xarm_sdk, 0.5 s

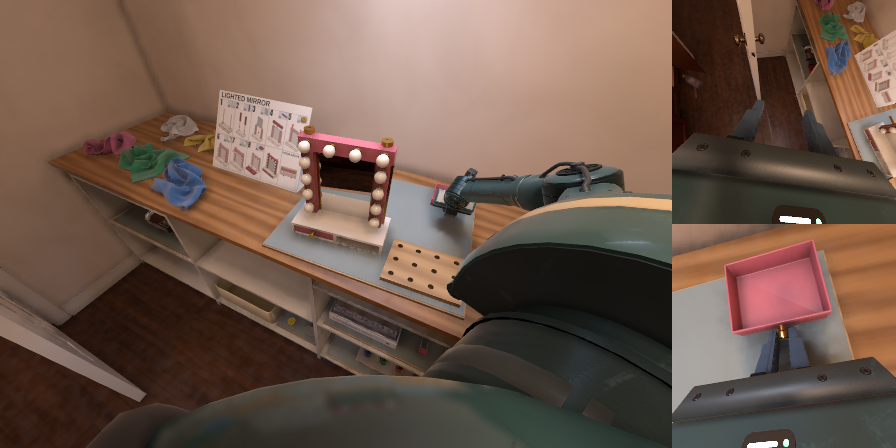R 424 -737 30, 31 -53 -79, -86 -51 1, 14. L 460 272 486, 70 6 -71, 9 -100 0, 54. Base. Head -35 44. Camera 97 -47 605, 59 -41 -70, -57 -82 0
right.set_servo_cartesian([424.4, -737.4, 30.4, 179.6, -37.9, -59.0])
right.set_gripper_position(111)
left.set_servo_cartesian([460.0, 272.1, 486.0, 180.0, -44.8, 5.3])
left.set_gripper_position(420)
base.move(0.0, 0.0, 0.0)
head.move(-35.0, 44.1)

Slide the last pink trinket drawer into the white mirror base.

right.set_servo_cartesian([382.5, -702.2, 85.7, 179.8, -36.1, -57.8])
right.set_gripper_position(3)
left.set_servo_cartesian([460.0, 272.1, 486.1, 180.0, -44.8, 5.3])
